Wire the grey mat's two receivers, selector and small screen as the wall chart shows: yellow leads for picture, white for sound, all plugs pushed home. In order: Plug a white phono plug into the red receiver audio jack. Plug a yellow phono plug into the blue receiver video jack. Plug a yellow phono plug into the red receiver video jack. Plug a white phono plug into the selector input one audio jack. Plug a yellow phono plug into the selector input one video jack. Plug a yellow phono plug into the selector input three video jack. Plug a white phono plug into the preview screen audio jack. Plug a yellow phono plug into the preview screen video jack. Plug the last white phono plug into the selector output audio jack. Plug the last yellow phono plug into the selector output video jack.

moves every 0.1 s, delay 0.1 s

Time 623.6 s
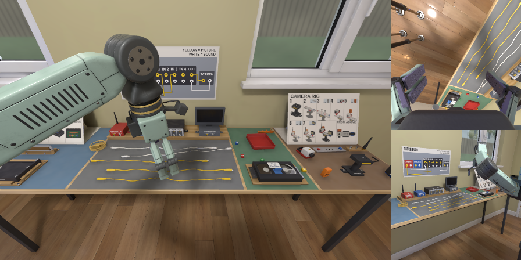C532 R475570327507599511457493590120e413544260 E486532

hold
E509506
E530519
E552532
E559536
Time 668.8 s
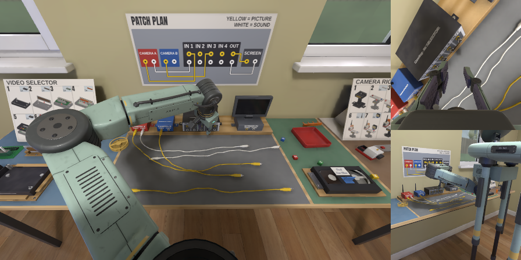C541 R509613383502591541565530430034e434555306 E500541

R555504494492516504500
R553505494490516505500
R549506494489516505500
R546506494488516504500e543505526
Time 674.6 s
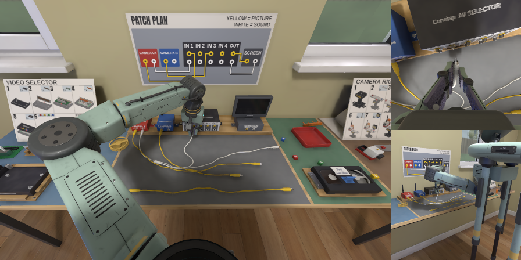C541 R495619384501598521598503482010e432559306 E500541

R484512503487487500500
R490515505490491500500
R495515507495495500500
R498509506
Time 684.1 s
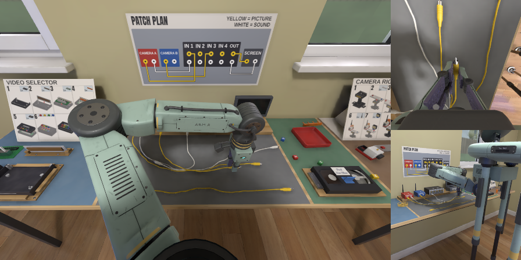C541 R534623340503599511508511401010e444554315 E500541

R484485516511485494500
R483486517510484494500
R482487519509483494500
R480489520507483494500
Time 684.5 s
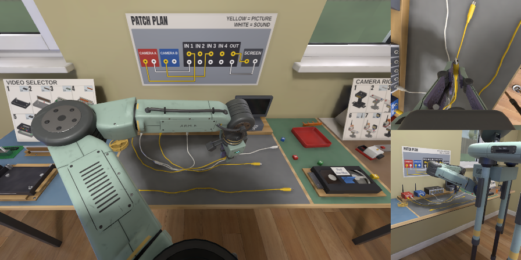C541 R528617346507596527531524408010e436551307 E500541

R478491520506483494500e486498483
R477492522505482494500e487499484
R476494523504482494500e489502487
R474497525502481494500e490504489
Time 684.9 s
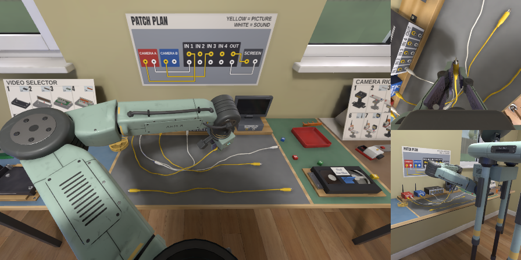C541 R520613354507593537552528419010e430551300 E500541

R474499525501481494500e493505493
R473500525499481495500e495503495
R475501524498482495500
R476502522496482495500
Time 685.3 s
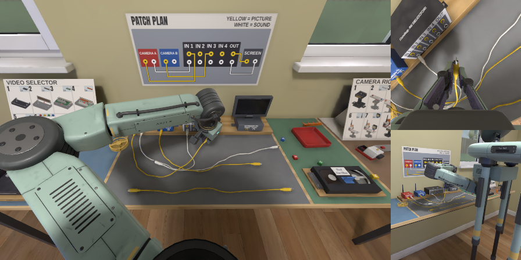C541 R508612365504592540576523440010e427552296 E500541

R478503520494482495500
R479503519493482495500
R481503517492483496500
R483504515490484496500
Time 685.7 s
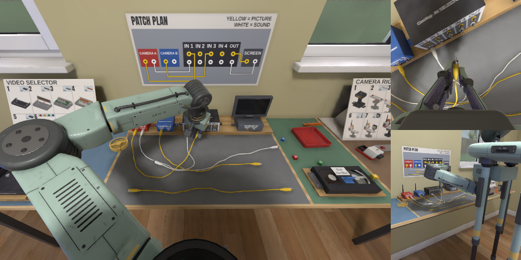C541 R499613374501594533591512461010e427555298 E500541

R485505514489484497500e510500513
R486505514488484498500
R487505512488485498500
R488507511488486498500
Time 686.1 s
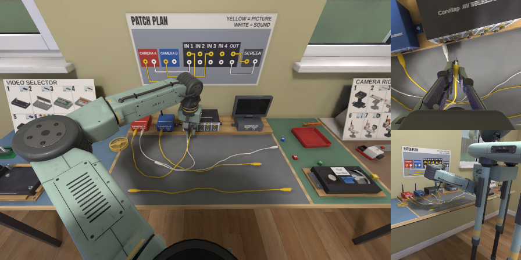C541 R492615380500598518598504481010e431556303 E500541

R489509511488488499500
R493511511492492500500
R496513510496495501500
R499509507499498501500
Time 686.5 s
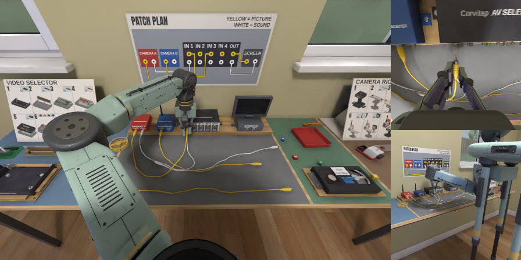C541 R488619385500600502600500498010e436559310 E500541

hold
R500500500500500500500
hold
hold
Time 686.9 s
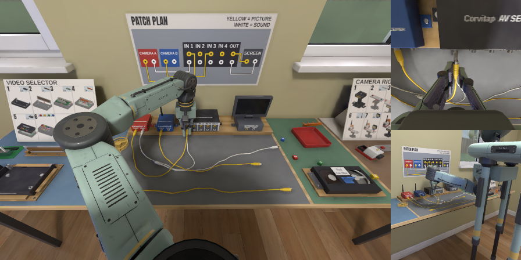C541 R488621387499600501600501500010e437560311 E500541

hold
R500500504
R499500508501500499500
R499500510e505500505
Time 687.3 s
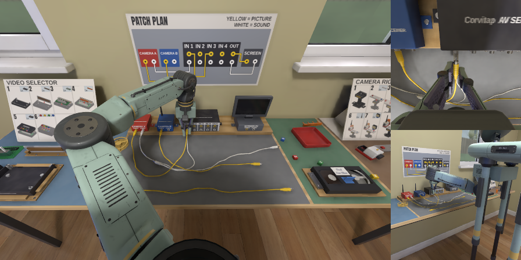C541 R488621387500600500600500500010e438561312 E500541

R500500509e505498504
hold
R500499503
hold
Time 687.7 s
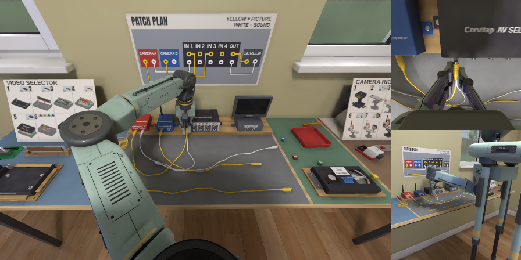C541 R487621390500600501600500500010e439561313 E500541

hold
R500499504
R500499508
R500499510
R500499510
